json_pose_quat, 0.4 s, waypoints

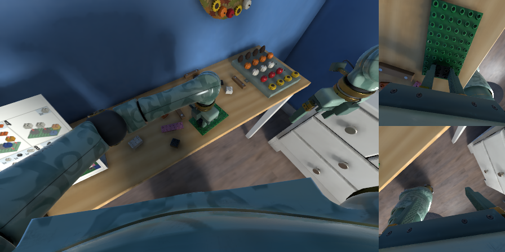R 354 -446 139, 0 0 -100, 0 -100 0, 110. L 449 -97 27, 1 0 -100, -85 -53 -1, 31. Base. Camera 165 -9 530, 47 -6 -88, -13 -99 0
{"right": {"position": [0.354, -0.446, 0.139], "rotation": [0.002, 1.000, 0.001, 0.001], "gripper": 0.110}, "left": {"position": [0.449, -0.097, 0.027], "rotation": [0.003, -0.874, 0.486, -0.006], "gripper": 0.031}, "base": [0.000, 0.000, 0.000]}

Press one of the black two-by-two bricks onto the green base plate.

{"left": {"position": [0.449, -0.098, 0.025], "rotation": [0.003, -0.874, 0.485, -0.006], "gripper": 0.042}}
